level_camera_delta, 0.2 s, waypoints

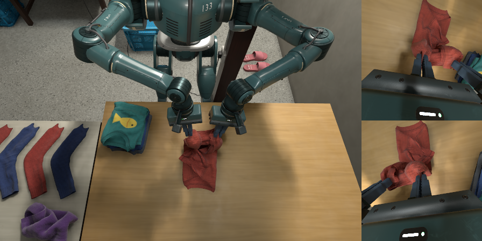R 41 720 298, 18 95 -25, -98 17 -4, 3. L 148 721 294, -17 95 -25, -99 -16 5, 5. Base. Camera 859, 1 90 43, 100 -2 0

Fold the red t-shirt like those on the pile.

R498507481500500500497 L498508483500500500495 B500500500
